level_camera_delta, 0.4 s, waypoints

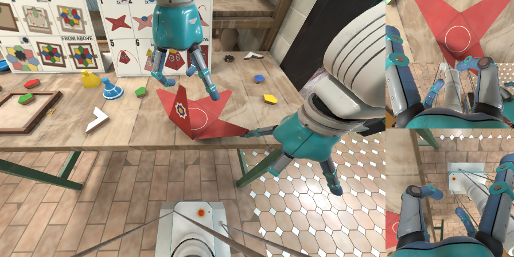R 186 268 107, 5 100 -4, -70 1 -71, 36, tips 0 -25 111, 96 0 109, 0 25 111, -90 0 114. L -26 173 253, -1 100 -1, 70 1 72, 36, tips 0 25 111, 96 0 109, 0 -24 111, -95 0 109. Base. Head 0 55. Camera 1160, 0 82 57, 100 0 0

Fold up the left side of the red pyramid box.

R500500500500500500501t500499500i500500500m500501500r496500497 L495554505500504500501i500500500m500500501r499500498 B500500500 E500500
